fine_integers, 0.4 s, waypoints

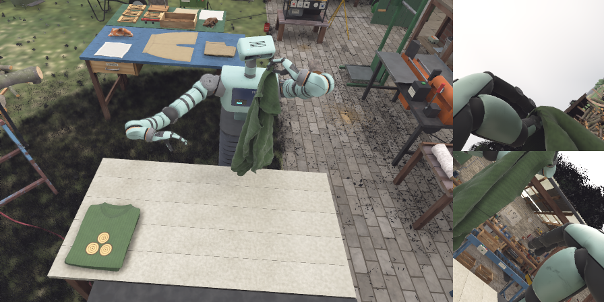R 551 -324 436, 9 65 -75, 10 74 66, 81, tips 13 -11 103, 18 88 105, 3 89 106. L 447 49 791, -33 -80 -50, 18 46 -87, 0, tips 16 -38 102, 19 -50 106, 5 -48 104. Base. Camera 1444 -91 1372, -69 -1 -73, -6 100 4
55109,-32400,43637,1947,28868,10876,8060,1256,-1058,10321,1808,8816,10458,313,8930,10566,44657,4934,79132,-4882,-25166,14541,0,1632,-3840,10177,1850,-5039,10556,477,-4758,10415,0,0,0

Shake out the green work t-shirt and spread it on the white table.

55116,-32401,43631,1947,28867,10877,8060,1229,-988,10396,1809,8940,10449,316,8911,10562,44150,4484,79246,-4876,-25161,14543,0,1895,-6929,8067,1565,-2298,9055,435,-3652,9813,-12,1,-1
